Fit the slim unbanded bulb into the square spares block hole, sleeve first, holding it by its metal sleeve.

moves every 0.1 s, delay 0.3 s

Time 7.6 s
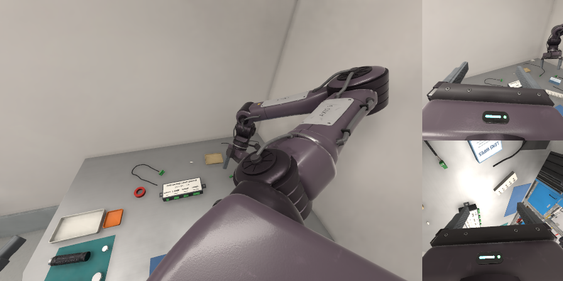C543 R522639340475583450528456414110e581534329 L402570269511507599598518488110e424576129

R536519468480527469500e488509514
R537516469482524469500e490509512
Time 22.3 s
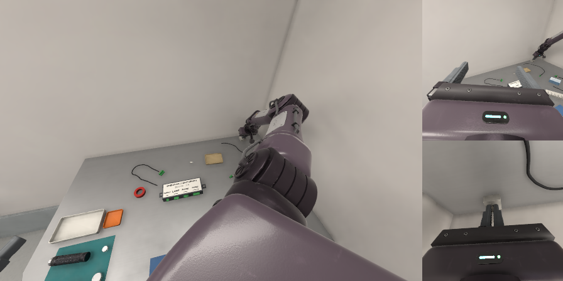C543 R556669441494589546401500486004e559559348 L402570268511507599598518488110e424576129

R501500499
hold
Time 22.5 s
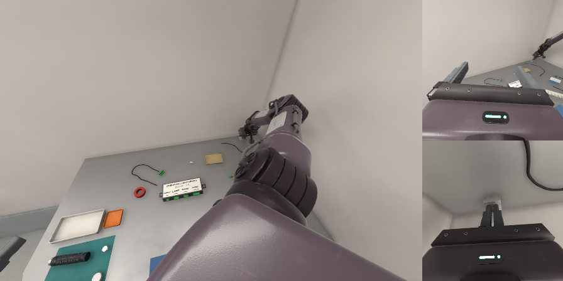C543 R556669441494589546401500486004e559560348 L402570268511507599598518488110e424576129

hold
hold
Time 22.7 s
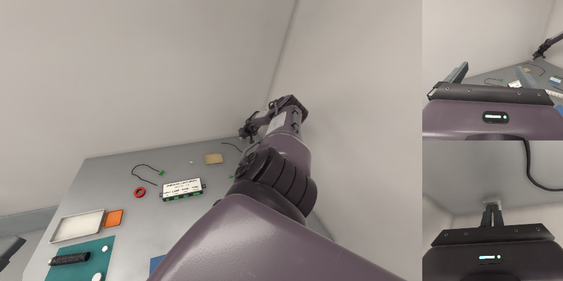C543 R556669441494589546401500486004e559560349 L402570268511507599598518488110e424576129

R500499499
R500499499500500500512
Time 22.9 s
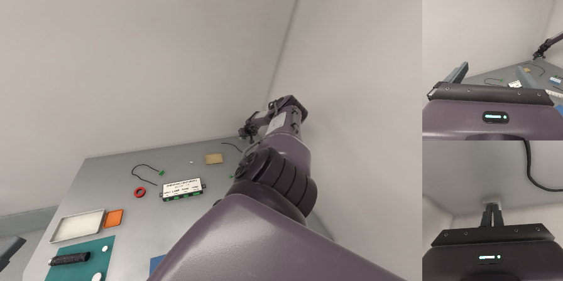C543 R556670441494589546401500486004e559560349 L402570268511507599598518488110e424576129

hold
hold
hold
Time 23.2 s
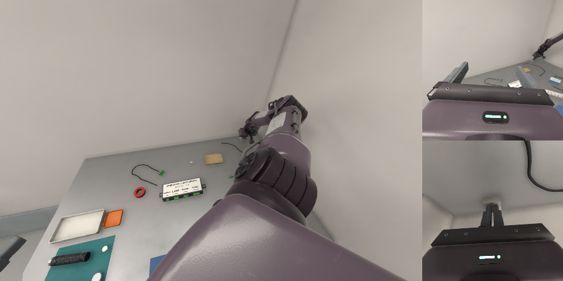C543 R556670441494589546401500486004e559560348 L402570268511507599598518488110e424576129

hold
R500496498
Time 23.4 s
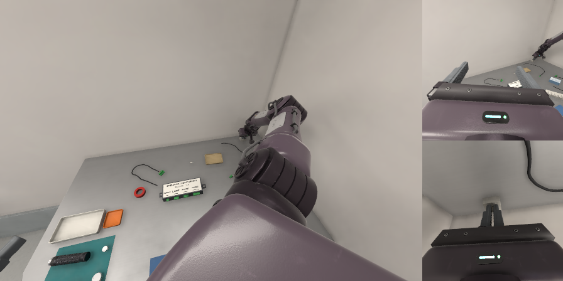C543 R556670441494589545401500486010e559561349 L402570268511507599598518488110e424576129

R500491498500500500509
R501485497
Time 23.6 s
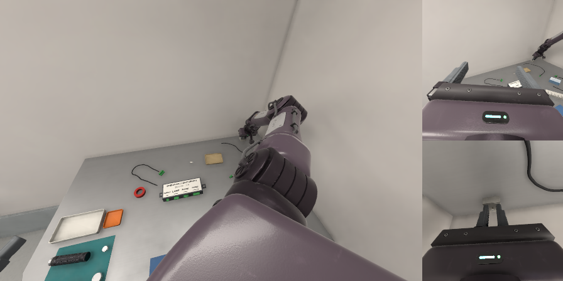C543 R556670441494589545401500486016e559561349 L402570268511507599598518488110e424576129

R501479495500500500515
R501472492
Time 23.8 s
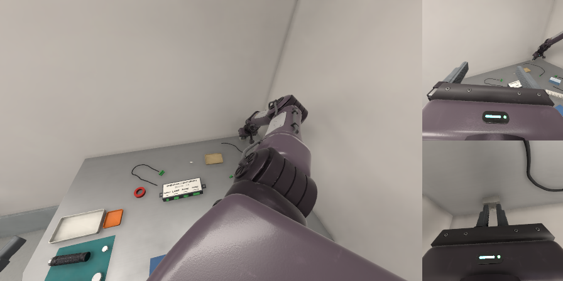C543 R556669441494589545401500486023e559560348 L402570268511507599598518488110e424576129

R502467490500500500515
R502470490
